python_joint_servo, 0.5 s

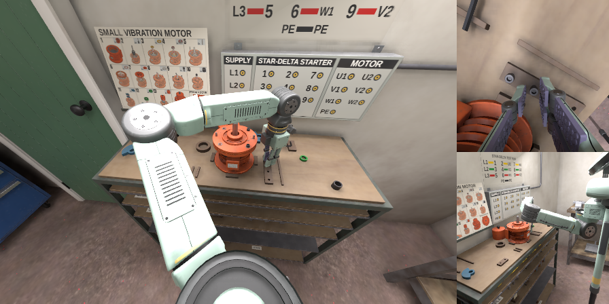R joints -46 109 86 108 71 89 -4, 685 -81 52, 0 1 -100, -85 -53 -1, 20. Torso joints 620. Base. Head 9 43. Camera 238 13 495, 72 11 -68, 15 -99 0
arm.servo_j([-0.803, 1.899, 1.495, 1.883, 1.241, 1.545, -0.076])
arm.gripper.move(0.020)
torso.move(0.620)
base.move(0.000, 0.000, 0.000)
head.move(0.153, 0.754)

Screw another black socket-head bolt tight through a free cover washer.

arm.gripper.move(0.008)
